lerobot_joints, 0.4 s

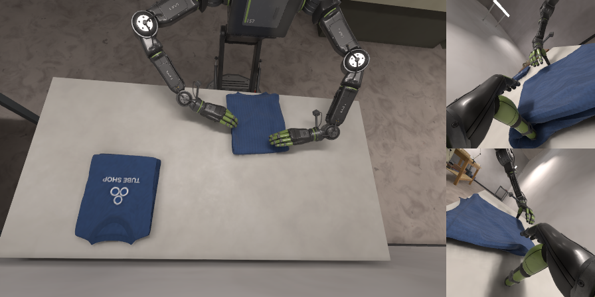R joints 84 55 -117 92 6 32 63, 479 -139 845, 15 51 -85, 24 81 53, 96, tips 15 -13 123, 21 102 126, 4 106 126, -13 107 121, -27 101 104. L joints 82 31 -121 52 17 62 61, 572 109 851, 8 -61 -79, -8 79 -61, 96, tips 14 15 122, 21 -106 124, 4 -107 125, -12 -107 122, -27 -101 104. Torso joints 384. Base. Camera 910 -241 1740, -31 10 -95, 1 100 10
{"right_j1.pos": 83.9, "right_j2.pos": 55.0, "right_j3.pos": -117.0, "right_j4.pos": 92.3, "right_j5.pos": 5.9, "right_j6.pos": 31.9, "right_j7.pos": 63.0, "right_grip.pos": 100, "right_thumb_x.pos": 14.9, "right_thumb_y.pos": -12.5, "right_thumb_z.pos": 122.9, "right_index_x.pos": 21.1, "right_index_y.pos": 101.5, "right_index_z.pos": 125.6, "right_middle_x.pos": 4.1, "right_middle_y.pos": 106.4, "right_middle_z.pos": 125.7, "right_ring_x.pos": -12.8, "right_ring_y.pos": 106.8, "right_ring_z.pos": 121.3, "right_little_x.pos": -27.2, "right_little_y.pos": 100.9, "right_little_z.pos": 104.1, "left_j1.pos": 81.8, "left_j2.pos": 31.4, "left_j3.pos": -121.1, "left_j4.pos": 51.9, "left_j5.pos": 16.9, "left_j6.pos": 61.6, "left_j7.pos": 60.8, "left_grip.pos": 100, "left_thumb_x.pos": 14.5, "left_thumb_y.pos": 14.7, "left_thumb_z.pos": 122.0, "left_index_x.pos": 21.0, "left_index_y.pos": -105.7, "left_index_z.pos": 124.2, "left_middle_x.pos": 3.7, "left_middle_y.pos": -106.6, "left_middle_z.pos": 125.2, "left_ring_x.pos": -12.2, "left_ring_y.pos": -106.8, "left_ring_z.pos": 121.7, "left_little_x.pos": -27.3, "left_little_y.pos": -101.0, "left_little_z.pos": 104.0, "t1.pos": 384.0, "forward.pos": 0.0, "left.pos": 0.0, "turn_left.pos": 0.0}

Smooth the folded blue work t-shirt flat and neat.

{"right_j1.pos": 87.9, "right_j2.pos": 58.4, "right_j3.pos": -118.7, "right_j4.pos": 98.5, "right_j5.pos": 6.4, "right_j6.pos": 22.8, "right_j7.pos": 66.7, "right_grip.pos": 100, "right_thumb_x.pos": 15.5, "right_thumb_y.pos": -12.5, "right_thumb_z.pos": 123.0, "right_index_x.pos": 21.5, "right_index_y.pos": 106.1, "right_index_z.pos": 124.5, "right_middle_x.pos": 3.7, "right_middle_y.pos": 106.0, "right_middle_z.pos": 126.1, "right_ring_x.pos": -12.7, "right_ring_y.pos": 106.9, "right_ring_z.pos": 121.2, "right_little_x.pos": -27.9, "right_little_y.pos": 104.2, "right_little_z.pos": 101.7, "left_j1.pos": 87.4, "left_j2.pos": 39.6, "left_j3.pos": -123.5, "left_j4.pos": 67.4, "left_j5.pos": 18.2, "left_j6.pos": 47.1, "left_j7.pos": 61.6, "left_grip.pos": 100, "left_thumb_x.pos": 15.5, "left_thumb_y.pos": 22.3, "left_thumb_z.pos": 118.8, "left_index_x.pos": 21.0, "left_index_y.pos": -105.9, "left_index_z.pos": 124.3, "left_middle_x.pos": 3.6, "left_middle_y.pos": -106.2, "left_middle_z.pos": 125.0, "left_ring_x.pos": -12.0, "left_ring_y.pos": -107.2, "left_ring_z.pos": 121.2, "left_little_x.pos": -28.0, "left_little_y.pos": -104.2, "left_little_z.pos": 101.9, "t1.pos": 384.9, "forward.pos": 0.0, "left.pos": 0.0, "turn_left.pos": 0.0}
